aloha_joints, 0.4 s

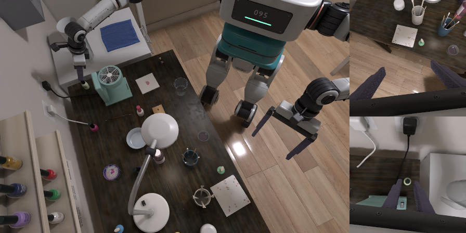R joints 84 66 -88 50 -100 68 31, 540 -678 120, 25 -24 -94, -70 -71 0, 34. L joints 112 57 -107 115 -96 70 49, 508 228 214, 40 -8 -91, -20 -98 0, 128. Torso joints 325. Base. Camera 859 44 994, -34 -22 -91, -46 89 -4
[1.953, 0.987, -1.859, 2.013, -1.677, 1.226, 0.847, 1.00, 1.463, 1.151, -1.530, 0.879, -1.745, 1.193, 0.545, 0.26, 0.325, 0.000, 0.000, 0.000]

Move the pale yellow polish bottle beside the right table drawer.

[1.953, 0.987, -1.859, 2.013, -1.677, 1.227, 0.848, 1.00, 1.456, 1.148, -1.530, 0.872, -1.742, 1.185, 0.543, 0.26, 0.325, 0.000, 0.000, 0.000]
